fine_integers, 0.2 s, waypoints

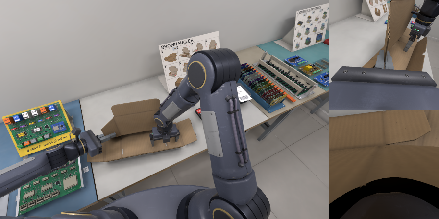R 403 -76 815, 0 0 -100, 3 -100 0, 110. L 438 164 901, 48 -81 -34, -85 -53 7, 2. Base. Head -10 52. Camera 43 -11 1545, 61 -11 -79, -17 -98 0
40285,-7597,81466,-31406,-427,-60,10980,43758,16369,90063,19273,-10045,12891,241,0,0,0,-1753,9065

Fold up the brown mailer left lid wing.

40207,-7566,80070,-31398,-184,20,10983,46302,16525,91200,16241,-13746,12233,0,2,-1,3,-1774,9066
